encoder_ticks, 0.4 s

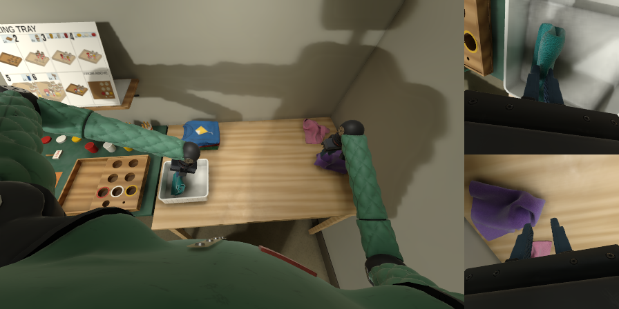R joints 14 24 -12 99 28 -99 -5, 735 -334 914, 13 4 -99, -34 94 0, 30. L joints 66 58 -115 121 52 -85 -87, 462 362 884, -12 40 -91, 27 -87 -41, 9. Torso joints 931. Base. Camera 131 18 1677, 53 13 -84, 23 -97 0
2210,2321,1912,3177,2362,918,1996,30,2802,2710,739,3427,2645,1077,1062,9,931,0,0,2048

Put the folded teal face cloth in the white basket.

2209,2321,1912,3177,2361,919,1995,30,2787,2670,741,3398,2642,1116,1077,5,932,0,0,2048
